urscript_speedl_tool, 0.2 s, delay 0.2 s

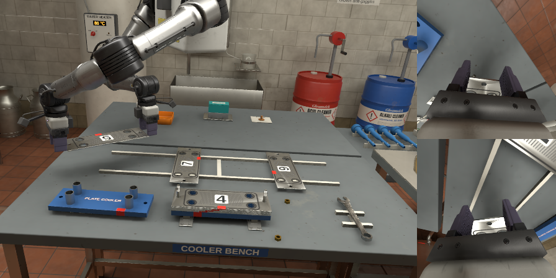R -211 480 1201, 2 100 2, 55 0 -83, 59. L -483 476 1019, -4 100 -3, -56 0 83, 59. Base. Camera 606, 2 39 92, 100 -5 0

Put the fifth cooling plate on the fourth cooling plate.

speedl(in_tool([0.000, 0.000, 0.000, 0.00, 0.00, 0.00]), a=5) # right
rq_move(95) # right
speedl(in_tool([0.000, 0.000, 0.000, 0.00, 0.00, 0.00]), a=5) # left
rq_move(95) # left
set_base([-0.178, 0.122, 0.52])
